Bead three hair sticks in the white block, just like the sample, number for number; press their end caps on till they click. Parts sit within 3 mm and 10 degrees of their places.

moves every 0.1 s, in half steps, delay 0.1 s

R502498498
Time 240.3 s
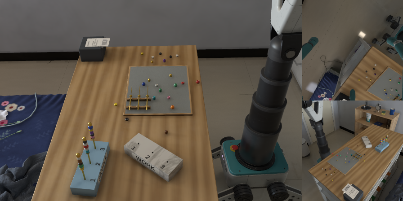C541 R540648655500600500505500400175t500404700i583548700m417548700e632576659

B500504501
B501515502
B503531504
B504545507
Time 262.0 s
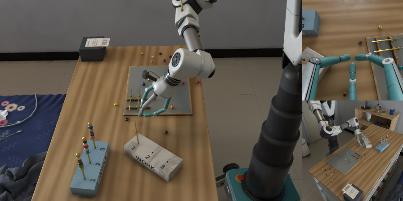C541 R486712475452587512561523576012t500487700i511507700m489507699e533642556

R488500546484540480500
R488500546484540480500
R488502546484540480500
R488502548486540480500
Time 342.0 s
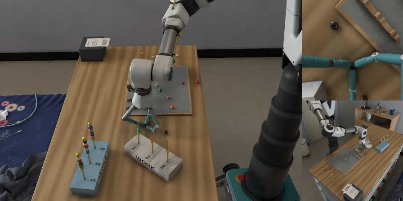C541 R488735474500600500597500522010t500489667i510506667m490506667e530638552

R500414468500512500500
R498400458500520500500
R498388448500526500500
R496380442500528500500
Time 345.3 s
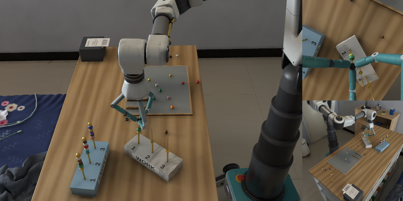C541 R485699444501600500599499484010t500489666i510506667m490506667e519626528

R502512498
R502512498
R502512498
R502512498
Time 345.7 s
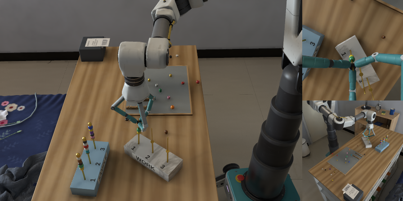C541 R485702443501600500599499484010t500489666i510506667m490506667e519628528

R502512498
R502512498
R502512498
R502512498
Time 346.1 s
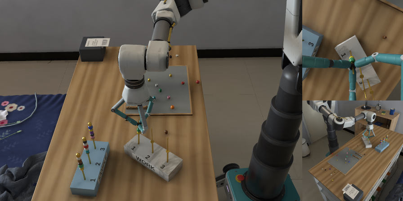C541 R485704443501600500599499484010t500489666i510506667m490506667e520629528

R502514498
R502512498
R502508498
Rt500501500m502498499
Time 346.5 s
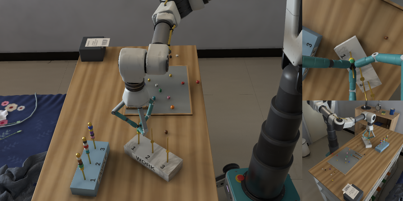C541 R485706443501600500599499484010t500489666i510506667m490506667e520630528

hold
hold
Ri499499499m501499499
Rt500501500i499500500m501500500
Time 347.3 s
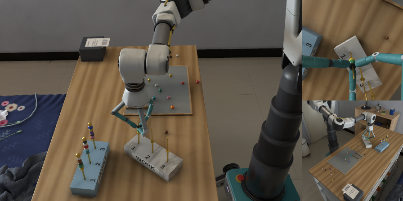C541 R485706443501600500599499484013t500487667i511506667m489507667e520630528

Rt500496500i504503500m496502500
Rt500496500i504502500
Rt500497501
Rm499501500
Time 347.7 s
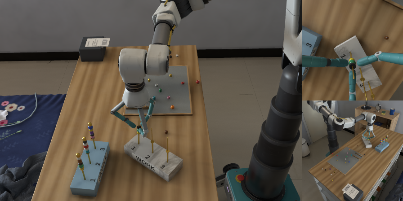C541 R485706443501600500599499484023t500482667i516509668m485509667e520630528

R502494500
R502474500
R502446498
R502414498
R504396498
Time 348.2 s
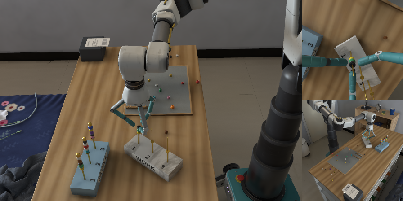C541 R485701443501600500599499484023t500482668i516509668m484509667e519627528

R504394500
R508410504
R514442510
R524476518
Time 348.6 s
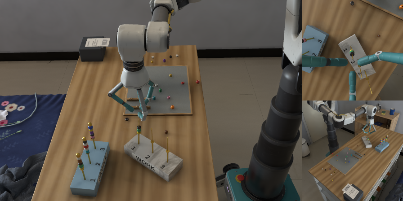C541 R485685444500600500599500485023t500482668i516509668m484509667e517620530

R534520528e508510538
R544556534
R550582542
R552594544
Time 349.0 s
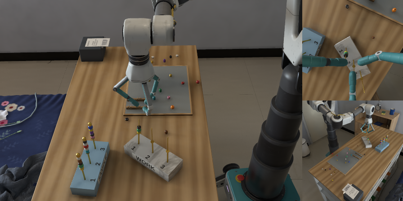C541 R491688449500600500599500484023t500482668i516509668m484509667e519624537

R554600546
R554602546
R556602544
R554602544
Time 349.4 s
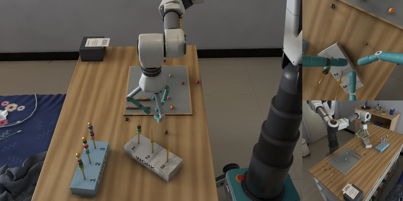C541 R500706457501600500599499485023t500482668i516509668m484509667e525633546

R548600538
R538594532
R524580518
R512560508
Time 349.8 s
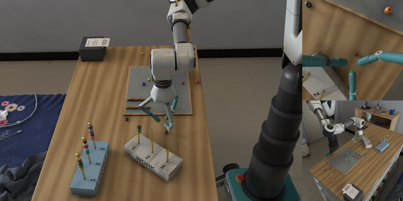C541 R507723464501600500599499484023t500482668i516509668m484509667e531641551

R504536502
hold
hold
hold
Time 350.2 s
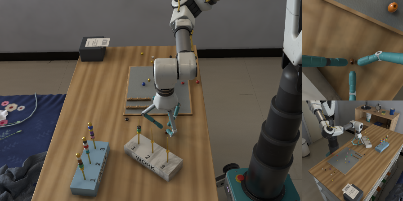C541 R508730464501600500599499485023t500482668i516509668m484509667e532643551

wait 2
R502510496
R502524496
R504532496
R502528496
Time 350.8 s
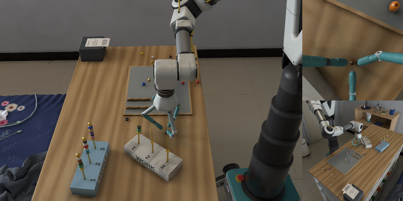C541 R508732464501600500599499484023t500482668i516509668m484509667e533644550

R504518496
R502508498
hold
hold
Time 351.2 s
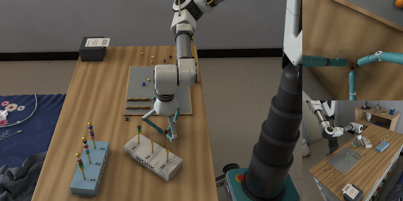C541 R508736464501600500599499484023t500482668i516509668m484509667e533645550

Rt500503500i497499500m502499500
Rt500505500i496498500m504497500
Rt500505500i496498500
Rt500505500i496497500m504498500
Rt500505500i496497500m504498500
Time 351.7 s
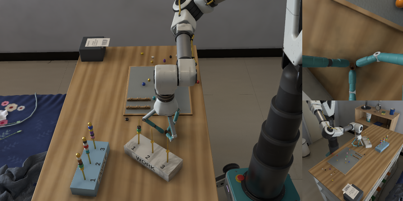C541 R508736464501600500599499484014t500487668i512507667m488507667e533645550

Rt500505500i496497500m504498500
Rt500501500i499500500m501500500
Rt500502498i497499498m503499498
Rm503498498
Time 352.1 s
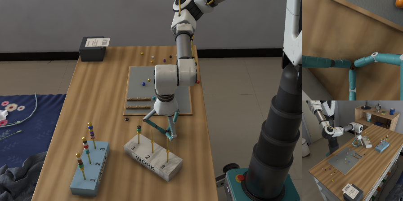C541 R508736464501600500599499484009t500490668i510506668m490506668e533645550

R502496498i497498498
R502488498
R498468494
R490442488
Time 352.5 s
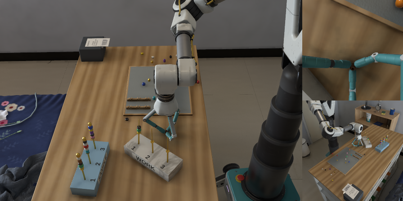C541 R508735464501600500599499485008t500490667i509505667m490506667e533645550

R480416478
R472396470
R466386464
R462382462
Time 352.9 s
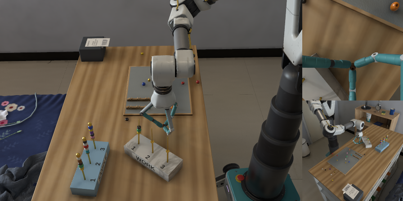C541 R504721460500600500599500484008t500490667i509505667m490505667e528638548

R460382460
R458384456
R456392454
R452404450
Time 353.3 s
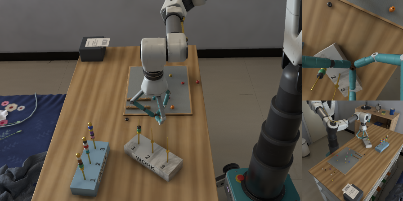C541 R497701454501600500599499484008t500490667i509505667m490505667e522629540

R450432450
R452462452
R462492460
R474508472500500502500
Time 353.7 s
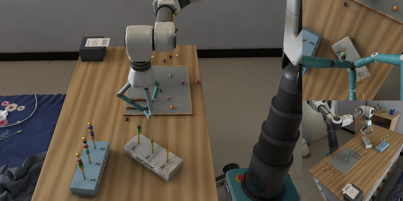C541 R488690445501600500599499485008t500490667i509505667m490505667e518623530

R488512484
hold
hold
hold
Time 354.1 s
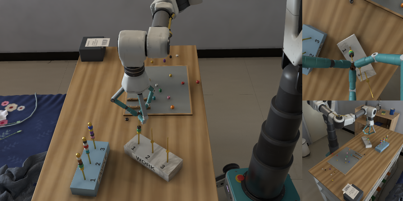C541 R485692443500600500599500484008t500490667i509505667m490505667e518624528

R502498500
R500502500
R500508502e500498504
R500512502
R500510502
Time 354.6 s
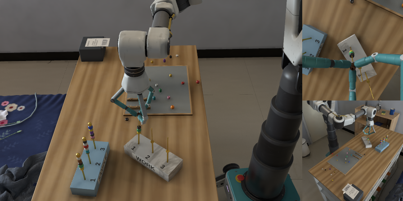C541 R485693443500600500599500484008t500490667i509505667m490505667e518624529

R502510500
R502508498
R502508498
R502506498
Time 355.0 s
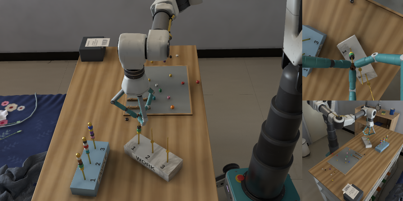C541 R485695444500600500599500484008t500490667i509505667m490505667e518624529

R502508498
R502508498
R502510498
R502512498
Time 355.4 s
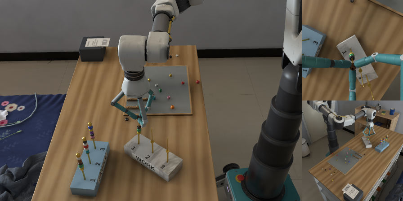C541 R485696443500600500599500484008t500490667i509505667m490505667e519625529

R502514498
R502512498
R502512498
R502512498
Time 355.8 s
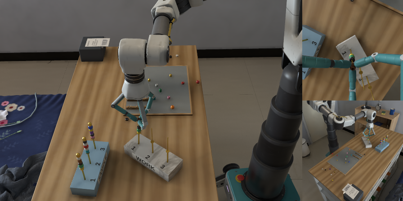C541 R485699443500600500599500484008t500490667i509505667m490505667e519626528

R502512498
R502512498
R502512498
R502512500
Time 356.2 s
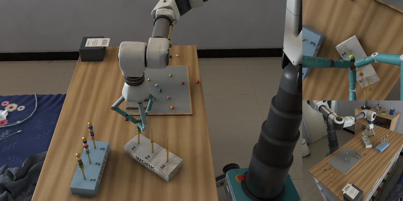C541 R485701443500600500599500484008t500490667i509505667m490505667e519628528

R502512500
R502508500
R502504498t500501500i498498498m503499498
hold
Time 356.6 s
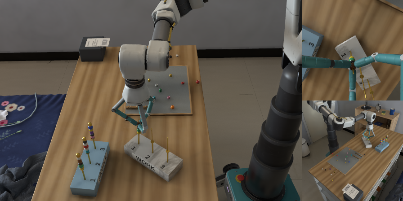C541 R485703444500600500599500484008t500490667i509505667m490505667e520629528

hold
hold
Ri498499499m501499499
Rt500501500i499500500m501500500
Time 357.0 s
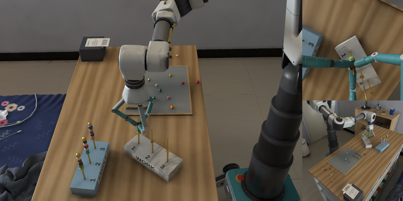C541 R485704443500600500599500484008t500490668i510505667m491506667e520629528

Rt500499500i501500500m499500500
Rt500498500i502501500m499501500
Rt500497500m498501500
Rt500497500i502502500m498502500
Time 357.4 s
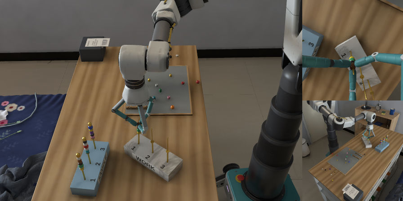C541 R485704443500600500599500484011t500488668i511505667m490506667e520629528

Rt500494500i505503500m495503500
Ri504503500
hold
hold
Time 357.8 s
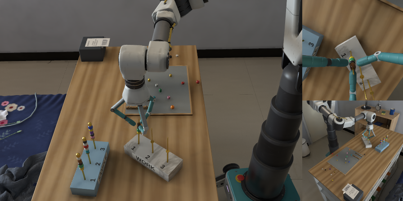C541 R485704443500600500599500484022t500482668i515509667m485509667e520629528

R502492498
R502468498
R502442502
R504420510
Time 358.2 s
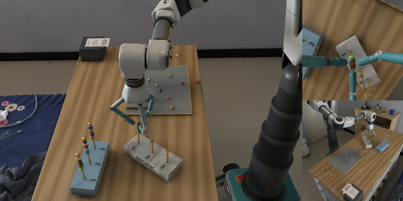C541 R485700444500600500599500484023t500482668i516509667m484509667e519627529

R506418520500502500500
R508440538500506500500
R512472556500510498500
R514508578502514498500
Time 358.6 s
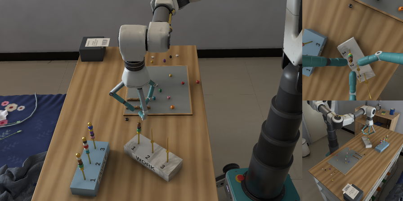C541 R485689449500600500598500482023t500482668i516509667m484509667e519623535

R518530594502518498500
R520544606500520500500
R522548612500520500500
R522550614500520500500e546514606
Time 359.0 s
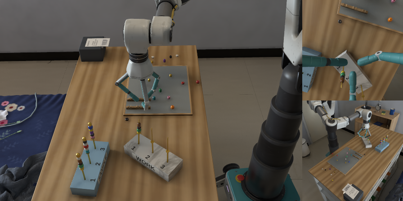C541 R488695467500600500596500471023t500482668i516509667m484509667e524626552

R520550614502520500500
R520550614502518500500
R522550614500518500500
R522548614500520500500
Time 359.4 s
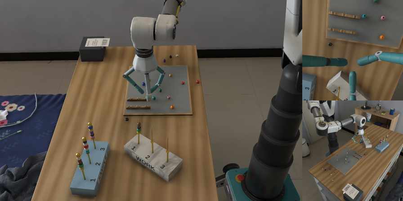C541 R492705487500600500592500460023t500482668i516509667m484509667e533628569

R522548614500520500500
R520548614500520500500
R520550614502518500500
R520548612500518500500
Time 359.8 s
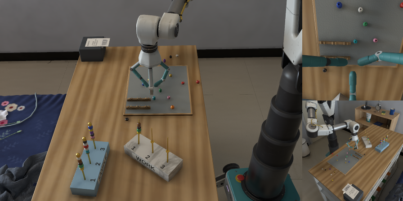C541 R495713507500600500586500449023t500482668i516509667m484509667e545629583

R520548610500520500500
R518544600500520500500
R516538586502520500500
R514532568
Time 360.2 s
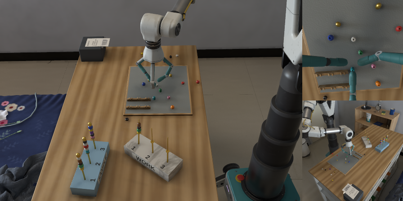C541 R498722525500600500580499440023t500482668i516509667m484509667e555627593

R512528550502508500500
R508528534
R506526522
hold
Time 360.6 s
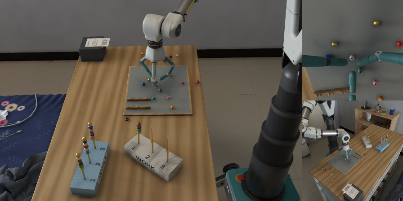C541 R499727533501600500578500437023t500482668i516509667m484509667e559627596

R502506502
hold
hold
hold
R502510498
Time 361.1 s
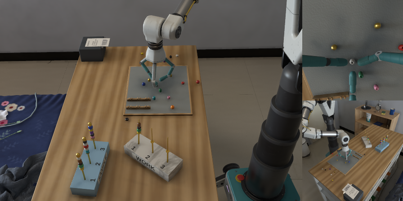C541 R499728534501600500578500437023t500482668i516509667m484509667e560627596

R502524498
R502532498
R500528498
R502516498
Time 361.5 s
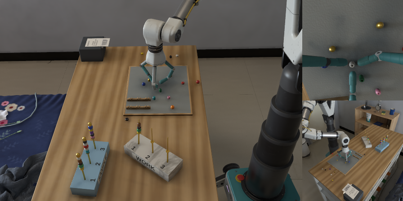C541 R499733533501600500578500437023t500482668i516509667m484509667e559629595

R502506498
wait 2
R502498498t500503499i498499500m502498500
Rt500506499i496498500m504497500
hold
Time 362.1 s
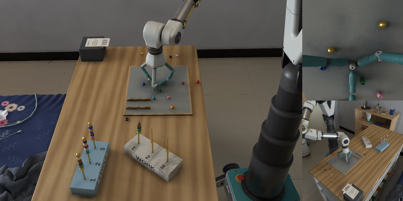C541 R499734533501600500578500437021t500483667i515508667m485509667e559630595

Rt500505500i496498500m504498500
Rt500504500i496498500m504498500
Rt500504500i496498500m504498500
Rt500501500i496498500m500500501
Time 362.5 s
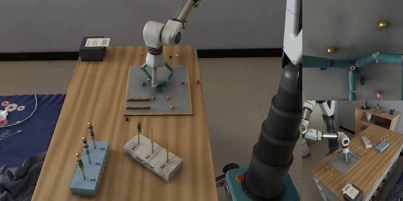C541 R499734533500600500578500437009t500490667i510506667m490506667e559630595

Rt500501499i498499499m502499499
Rt500502498i498498498m503498498
R502496498
R502488496t500502499
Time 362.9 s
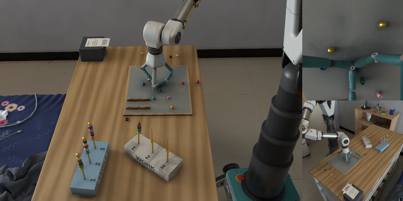C541 R499734533500600500578500437008t500490667i509506667m491506667e559630595

R500468488m502499499
R498446478e490478504
R496438460500496500500i498499499
R494440442500490500500
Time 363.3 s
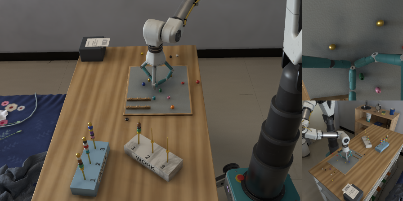C541 R499728531500600500578500437008t500490667i510505667m491506667e558627595

R490446418500484500500
R486448398500480500500
R484448382500480500500
R484446374500480498500
